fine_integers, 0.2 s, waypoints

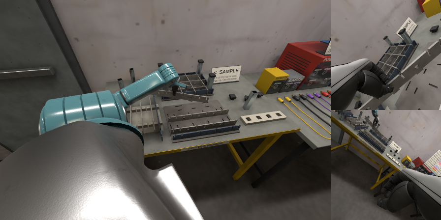R 462 -317 225, 0 0 -100, 50 87 1, 13, tips 15 33 124, 21 61 125, 5 60 125. L 412 581 150, 8 9 -99, -64 -76 -12, 0, tips 15 -41 124, 21 -56 125, 4 -56 125. Base. Head 62 44. Camera 80 73 607, 34 63 -70, 88 -48 0
46188,-31703,22547,8136,30315,69,1320,1525,3253,12437,2087,6117,12528,465,6030,12496,41229,58055,15015,-28433,10320,-649,0,1456,-4149,12427,2068,-5563,12535,395,-5626,12500,0,0,0,10749,7689

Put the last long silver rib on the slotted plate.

46155,-31754,22529,8137,30318,102,1271,1453,3284,12454,2024,6059,12531,467,6035,12493,46722,56707,14009,-29079,7905,-524,0,1733,-6259,11517,1986,-4088,11917,442,-4855,12131,0,5,1,10740,7689
